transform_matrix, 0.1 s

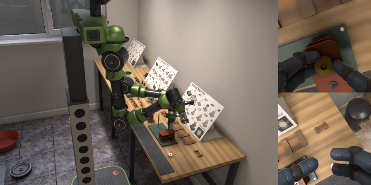R 475 -334 285, 41 -13 -91, -41 -91 -6, 16, tips 0 -17 129, 12 16 131, -12 16 131. L 479 -162 92, 1 1 -100, -41 -91 -1, 17, tips 0 18 144, 12 -16 146, -12 -17 146. Base. Camera -198 -1322 1074, 31 83 -47, 94 -34 3
right matrix: 0.816 -0.413 0.405 0.475 -0.397 -0.909 -0.126 -0.334 0.420 -0.058 -0.906 0.285; gripper: 0.016; thumb: 0.000 -0.017 0.129; index: 0.012 0.016 0.131; middle: -0.012 0.016 0.131
left matrix: 0.911 -0.412 0.011 0.479 -0.412 -0.911 0.008 -0.162 0.007 -0.011 -1.000 0.092; gripper: 0.017; thumb: 0.000 0.018 0.144; index: 0.012 -0.016 0.146; middle: -0.012 -0.017 0.146
base: 0.000 0.000 0.000

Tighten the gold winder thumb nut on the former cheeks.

right matrix: 0.816 -0.413 0.405 0.475 -0.397 -0.909 -0.125 -0.334 0.420 -0.059 -0.905 0.285; thumb: 0.000 -0.016 0.129
left matrix: 0.510 -0.860 0.005 0.477 -0.860 -0.510 -0.004 -0.162 0.006 -0.002 -1.000 0.092; gripper: 0.002; thumb: 0.000 0.008 0.140; index: 0.012 -0.007 0.143; middle: -0.012 -0.007 0.143
